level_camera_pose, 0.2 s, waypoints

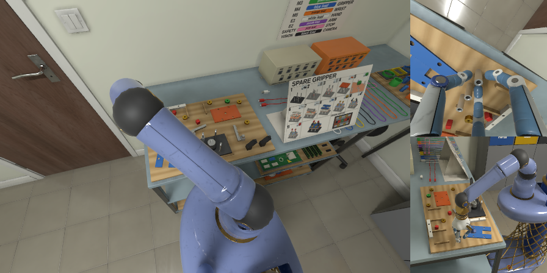R -257 674 471, 0 100 1, -26 -1 97, 28, tips 0 -22 147, 19 11 146, -19 11 147. Base. Head -15 57. Camera 728, 0 84 54, 100 0 0
R436668368500600501474499597028t500500500i500500500m500500500 B500500500 E500500

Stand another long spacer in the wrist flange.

R436669368500600500475500597028i500500501 E502500
